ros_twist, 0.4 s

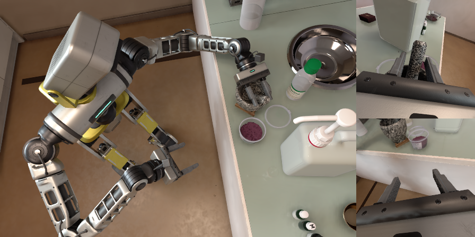R 405 64 109, 29 80 -53, 94 -34 0, 77. L 498 379 135, 82 -47 -33, -50 -87 0, 44. Camera 586 -52 968, -32 22 -92, 77 62 -12

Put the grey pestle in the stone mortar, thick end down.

right_twist: {linear: {x: 0.000, y: 0.000, z: 0.000}, angular: {x: 0.00, y: 0.00, z: 0.00}}
right_gripper: {position: 0.077}
left_twist: {linear: {x: -0.037, y: 0.020, z: 0.034}, angular: {x: -0.01, y: -0.02, z: 0.00}}
left_gripper: {position: 0.049}
